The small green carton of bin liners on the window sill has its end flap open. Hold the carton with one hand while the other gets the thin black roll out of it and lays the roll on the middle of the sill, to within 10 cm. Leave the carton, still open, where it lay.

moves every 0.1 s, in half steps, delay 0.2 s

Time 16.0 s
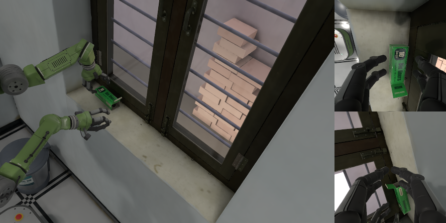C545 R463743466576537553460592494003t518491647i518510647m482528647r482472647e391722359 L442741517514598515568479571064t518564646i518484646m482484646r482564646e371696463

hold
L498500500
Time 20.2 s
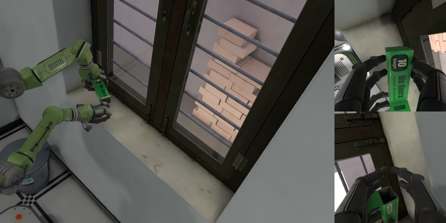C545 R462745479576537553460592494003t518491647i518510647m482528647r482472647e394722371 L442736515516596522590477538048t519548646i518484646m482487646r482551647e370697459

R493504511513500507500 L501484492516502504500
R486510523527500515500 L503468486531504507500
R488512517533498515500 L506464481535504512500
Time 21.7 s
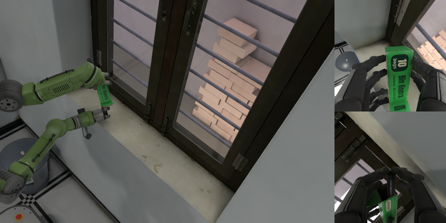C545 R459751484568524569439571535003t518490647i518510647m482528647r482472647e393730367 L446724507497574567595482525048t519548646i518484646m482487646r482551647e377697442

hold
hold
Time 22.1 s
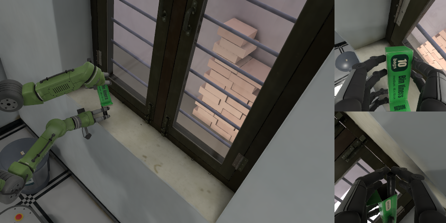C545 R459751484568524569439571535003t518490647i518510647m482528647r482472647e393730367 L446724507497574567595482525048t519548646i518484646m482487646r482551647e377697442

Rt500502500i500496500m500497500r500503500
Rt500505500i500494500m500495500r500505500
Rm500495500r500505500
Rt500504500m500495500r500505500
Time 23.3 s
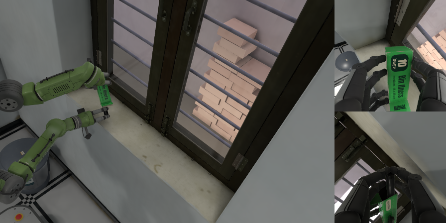C545 R459751484568525569439571535000t518494648i518507648m482517647r482483647e393730367 L446724507497574567595482525048t519548646i518484647m482486647r482550647e377697442

R500498498498498500500t500514493i500479489m500481492r500517492 L496500502
R514500485488494495500t500513493 L493506509489496493500
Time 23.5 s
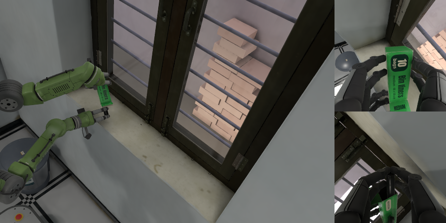C545 R459751484568524569439571535000t518494647i518506648m482518647r482484647e393730367 L446724507497574567595482525048t519548646i518484647m482486647r482550647e377697442

R527504473477490488500m500483493 L486512517477490488500
R534502467472488483500 L484514520472488483500
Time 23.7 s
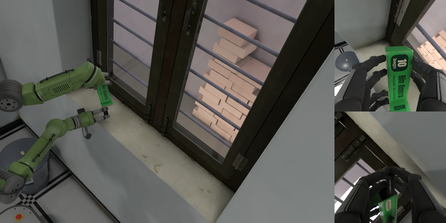C545 R460751483568525569439572533000t518495647i518506648m482516646r482485646e393729366 L446724508497575566595482525048t519548646i518484647m482486647r482550647e376697444

R536498468472488483500 L484518518472488483500
R531494471473486493500 L484518514475490485500
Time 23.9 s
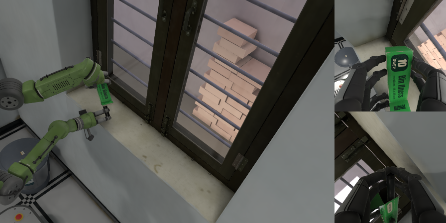C545 R464752480566529569442578523000t518495647i518506648m482516646r482485646e393727365 L444726509498581558593480531048t519548646i518484647m482486647r482550647e376696447

R527490477472484501500 L487516509479492488500
R526486481469484505500 L487512507483494488500
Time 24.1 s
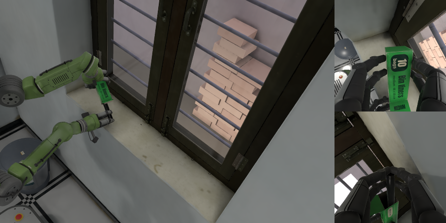C545 R467752477564533569445583512000t518495647i518506648m482516646r482485646e393723364 L443728511501587550590477537048t519548646i518484647m482486647r482550647e375696450

R526486483469484507500 L489512507485494488500
R526484483469484509500 L489514507483492488500
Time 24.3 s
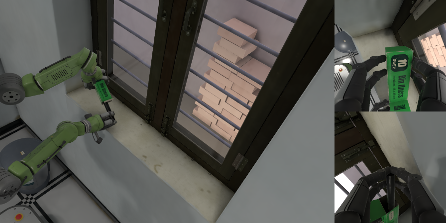C545 R471751474560541569443582500000t518495647i518506648m482516646r482485646e394718365 L442730512504590543588476542048t519548646i518484647m482486647r482550647e373697452

R526482485469486509500 L489516507483492486500
R526478487467486507500 L489514507483492486500
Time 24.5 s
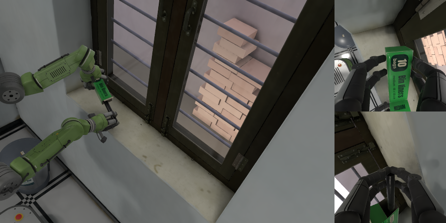C545 R473750472554551567441580487000t518495647i518506648m482516646r482485646e397715367 L441732513507592538586475545048t519548646i518484647m482486647r482550647e372697454

R528480485467486507500 L489516505483492488500
R535486477468490513500 L497516508487490491500
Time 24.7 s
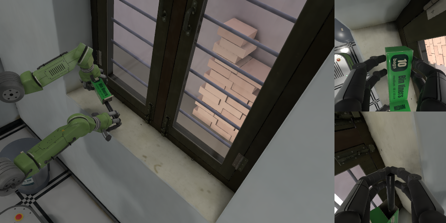C545 R476749471549560563440576475000t518495647i518506648m482516646r482485646e400712370 L441734513510594532583474549048t519548646i518484647m482486647r482550647e370699456

R542494468470492517500 L505522509488488495500
R552498463472492519500 L511524509488486497500
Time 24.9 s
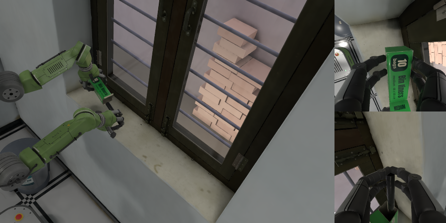C545 R480747469544569558439570463000t518495647i518506648m482516646r482485646e404708374 L440736514513595527580474554048t519548646i518484647m482486647r482550647e370699458

R562500460472494519500 L513526509488486497500
R569500459472494519500 L513532511490486495500
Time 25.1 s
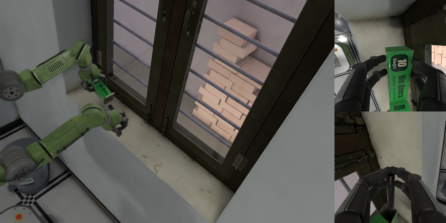C545 R484747465537577551436561454000t518495647i518506648m482516646r482485646e410705378 L441738515513596523577475559048t519548646i518484647m482486647r482550647e371698460

R571502459472494519500 L509538513490488495500
R573502459472494517500 L507536511492490497500
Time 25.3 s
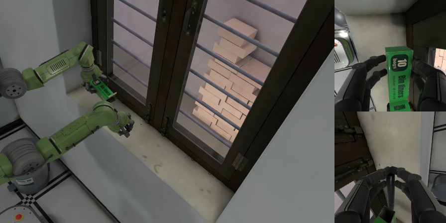C545 R492748461530585544433551446000t518495647i518506648m482516646r482485646e418700382 L443742516513597520573477564048t519548646i518484647m482486647r482550647e372697462

R575502458472494517500 L505530509496494498500
R579504456472492519500 L504526504498496498500
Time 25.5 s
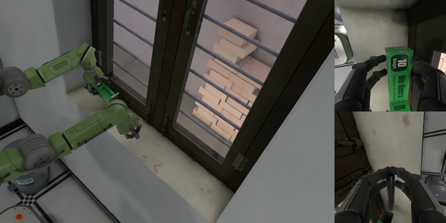C545 R500749456522591535431540440000t518495647i518506648m482516646r482485646e427695387 L444746518514598517570478568048t519548646i518484647m482486647r482550647e373697463

R581508458474494517500 L500524502498498498500
R572514465476496514500 L500518502
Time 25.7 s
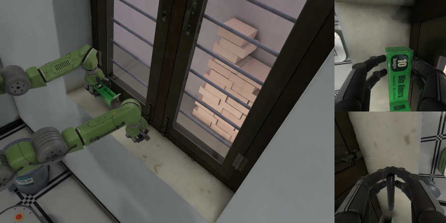C545 R508750451514596526430528434000t518495647i518506648m482516646r482485646e438688391 L445750519514598516568479570048t519548646i518484647m482486647r482550647e373697464

R557518472481496510500 L498516500
R536520482487496505500 L498512500500498500500
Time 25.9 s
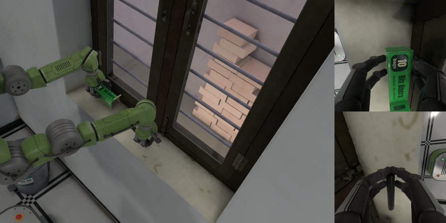C545 R517752446507598517430516430000t518495647i518506648m482516646r482485646e449681395 L445752519514598515568479570048t519548646i518484647m482486647r482550647e373697464

R517520490494498501500 L496510500
R505520494 L494506499
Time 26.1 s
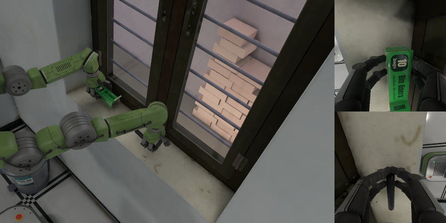C545 R523755443502599510431509428000t518495647i518506648m482516646r482485646e456677398 L446754519514598515568479570048t519548646i518484647m482486647r482550647e374697464

R500514498 L494508499
R496506500
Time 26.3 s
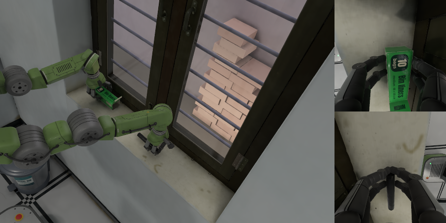C545 R524758442501600508431506428000t518495647i518506648m482516646r482485646e458677398 L446755520514598515567479571048t519548646i518484647m482486647r482550647e374698464

hold
hold
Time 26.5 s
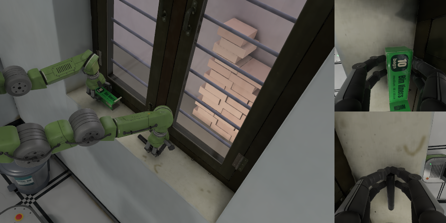C545 R524759442501600508431507428000t518495647i518506648m482516646r482485646e458678399 L446756520514598515567479571048t519548646i518484647m482486647r482550647e374697465

R494498497
hold
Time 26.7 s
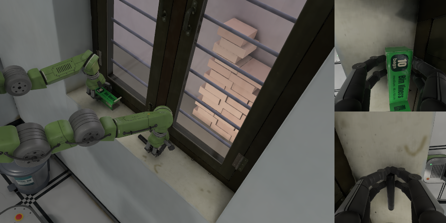C545 R525759442502600508431507428000t518495647i518506648m482516646r482485646e458678399 L446756520514598515567479571048t519548646i518484647m482486647r482550647e374697465

Rt500512494i500481490r500515494 Lt500492500i500511497m500511496r500492500
Rt500504497i500490494m500490496r500510496 Lt500497500i500504499m500504499r500497500
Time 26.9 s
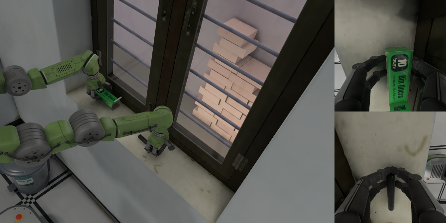C545 R525760442502600508431507428000t518495647i518506648m482516646r482485646e458678398 L446756520514598515567479571048t519548646i518484647m482486647r482550647e374697465

Rt500490499i500507498m500501499r500498499 L496496500t500501500i500499500m500499500r500501500
Rt500481500i500519499m500509500r500491500 Lt500501500m500499500r500501500
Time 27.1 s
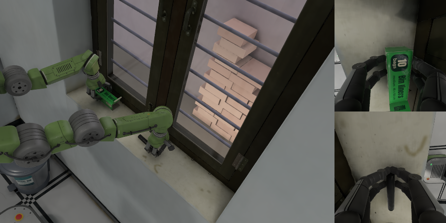C545 R525760442502600508431507428000t518495647i518506648m482516646r482485646e458678398 L446756520514598515567479571048t519548646i518484647m482486647r482551647e374697465

Rt500481500i500520500m500510500r500489500 L496496500t500502500i500498499m500498499r500502500
R494496499m500509501 L494494497t500502500i500498499m500498499r500502500
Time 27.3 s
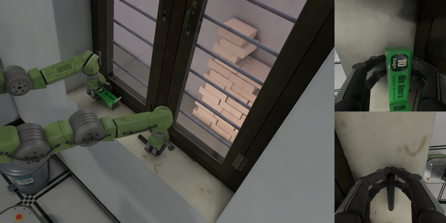C545 R525760442502600508431507428001t518491646i518507646m482517646r482483646e458678398 L446756520514598515567479571051t519550646i518482647m482485647r482552647e374697465

R494492499t500495500m500504500r500496500e500506502 L494492497t500505500i500493499m500493499r500506500
R494480497m500501500e496512500 L496482498t500509500i500483500m500483500r500511500
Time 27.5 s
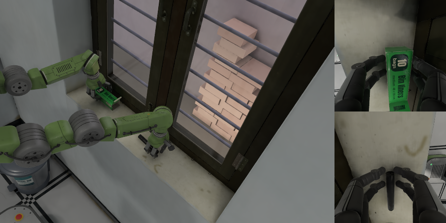C545 R525760442502600508431507428029t518477646i518521646m482524646r482476646e458678398 L446756520514598515567479571053t519551646i518482647m482484647r482553647e374697465

R492466495e496516498 L496468498t500513500i500473500m500473500r500515500
R489444491e489516493 L491446493t500516500i500466500m500466500r500516499e504488504
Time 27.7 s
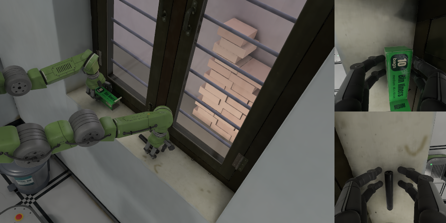C545 R525759442502600508431507428035t518474646i518525646m482526647r482474646e458680398 L446755520514598515567479571059t519554646i518478646m482481646r482556647e374697465

R482426484 L482430484t500512501i500469500m500466500r500511500
R466422464 L467424466
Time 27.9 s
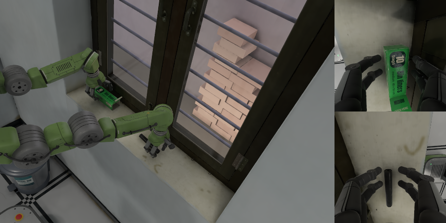C545 R524754442502600508431507428036t518474646i518526646m482526646r482474646e456682397 L446751519514598516567479571084t519562646i518462647m482465647r482566647e373697464

R455430451e465520470 L457432451t500502500e491506489
R464458464 L468458464t500498499
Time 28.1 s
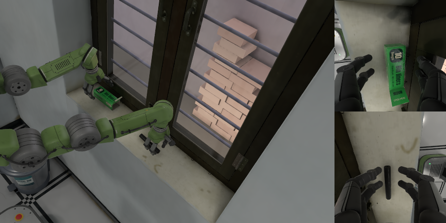C545 R523746440502600509431508428036t518474646i518526646m482526646r482474646e452683394 L444743517514598516567479571113t519571647i518442647m482443647r482574646e372698462

R483484486 L485486486t500496500r500498500
Lt500495500r500497500
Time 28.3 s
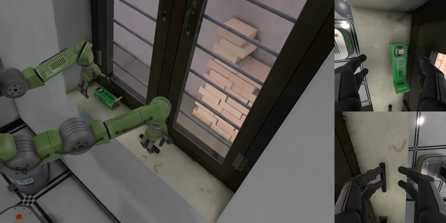C545 R518739435503600509431509428036t518474646i518526646m482526646r482474646e449686391 L440736512515598516567478571118t519572647i518437647m482437647r482574647e369699460

R502502504 Lt500495500r500496500
Lt500496500r500496500
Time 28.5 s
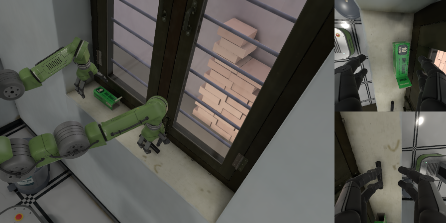C545 R517738434502600509431508428036t518474646i518526646m482526646r482474646e449686391 L439735511515598516567478571116t519569647i518437647m482436647r482573647e369699460

Lr500496500
R492494495 L492494497r500496500
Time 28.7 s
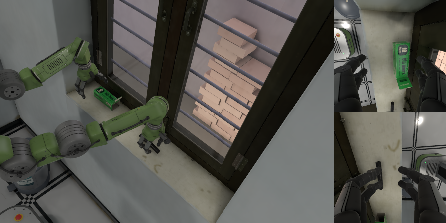C545 R518739435502600508431507428036t518474646i518526646m482526646r482474646e449685391 L439736512514598515567479571113t519566647i518437647m482436647r482570647e370699460

L492494497r500496500
hold
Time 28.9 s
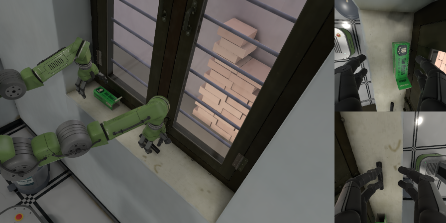C545 R518739435502600508431507428036t518474646i518526646m482526646r482474646e449685391 L439736512514598515567479571111t519564647i518437647m482436647r482567647e369699460

hold
Lr500500499
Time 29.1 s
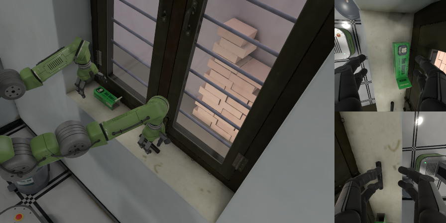C545 R517739434502600509431507428036t518474646i518526646m482526646r482474646e449686391 L439736511514598516567479571111t519564647i518437647m482436647r482565647e369699460

Lr500500499
L496498500
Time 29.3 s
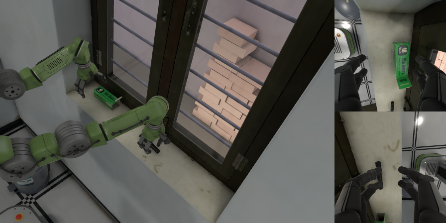C545 R517739434502600508431507428036t518474646i518526646m482526646r482474646e449685391 L439736512514598516567479571111t519564647i518437647m482436647r482564647e369699460

hold
hold
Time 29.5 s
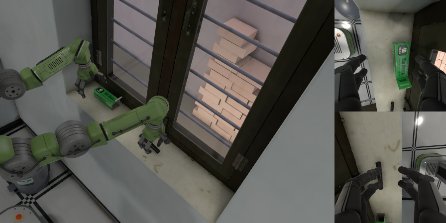C545 R517739434502600508431507428036t518474646i518526646m482526646r482474646e449685391 L439736512514598515567479571111t519564647i518437647m482436647r482564647e369699460

hold
hold
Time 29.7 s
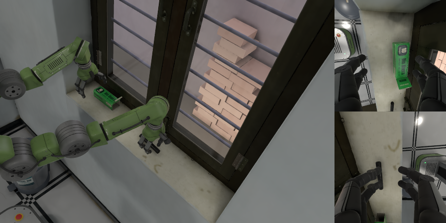C545 R517739434502600508431507428036t518474646i518526646m482526646r482474646e449685391 L439736512514598515567479571111t519564647i518437647m482436647r482564646e369699460

R496498500
hold
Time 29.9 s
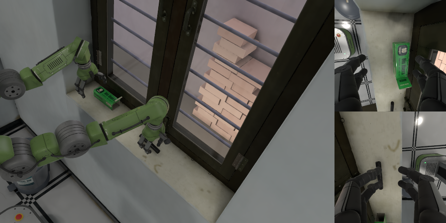C545 R517739434502600508431507428036t518474646i518526646m482526646r482474646e449685391 L439736512514598516567479571111t519564647i518437647m482436647r482564646e369699460

hold
hold
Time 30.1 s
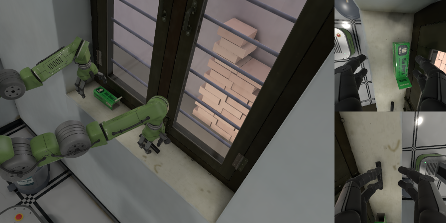C545 R517739434502600508431507428036t518474646i518526646m482526646r482474646e449685391 L439736512514598515567479571111t519564647i518437647m482436647r482564646e369699460

hold
hold
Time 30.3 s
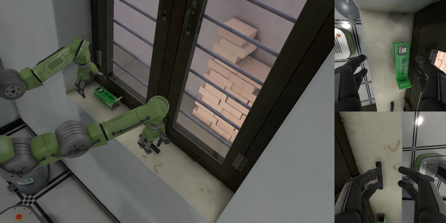C545 R517739434502600508431507428036t518474646i518526646m482526646r482474646e449685391 L439736512514598515567479571111t519564647i518437647m482436647r482564646e369699460

hold
hold
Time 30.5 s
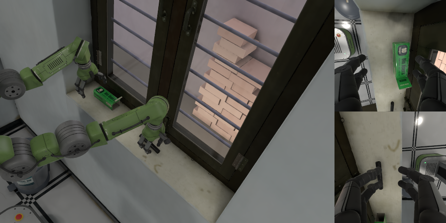C545 R517739434502600508431507428036t518474646i518526646m482526646r482474646e449685391 L439736512514598515567479571111t519564647i518437647m482436647r482564646e369699460

done
